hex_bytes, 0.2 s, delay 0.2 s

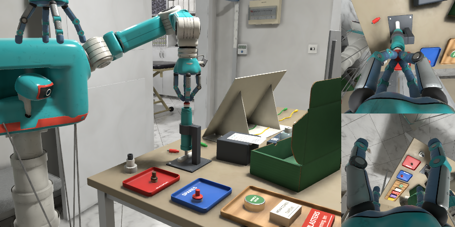R -281 0 769, 0 100 0, 84 0 54, 126, tips 0 -73 123, 72 0 123, 0 72 123, -72 0 123. L 51 185 995, 0 100 0, 100 0 5, 7, tips 0 10 123, 11 0 123, 0 -10 123, -9 0 124. Camera 410, 0 23 97, 100 0 0

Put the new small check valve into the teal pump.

80080080080080080000080080080080080080080080080080080080080180683E800800800FFF800800800800800800800800800800800800
